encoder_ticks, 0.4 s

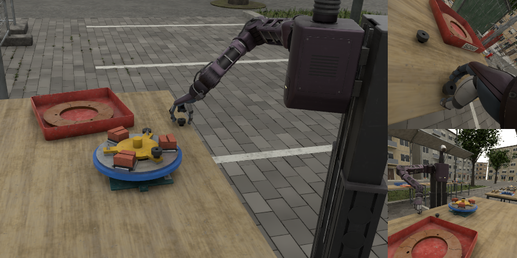R joints 77 65 -116 109 24 -48 92, 467 -290 23, 0 0 -100, 98 -20 0, 48, tips 13 9 104, 20 69 105, 5 70 105, -9 34 55, -18 33 50. Torso joints 738. Base. Camera 200 1108 651, 14 -90 -42, -98 -17 4
2923,2791,730,3291,2322,1500,3089,48,13,9,104,20,69,105,5,70,105,-9,34,55,-18,33,50,738,0,0,2048

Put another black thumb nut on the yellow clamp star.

2922,2791,730,3292,2321,1499,3090,24,13,21,104,20,57,105,5,58,105,-9,34,55,-18,33,49,738,0,0,2048
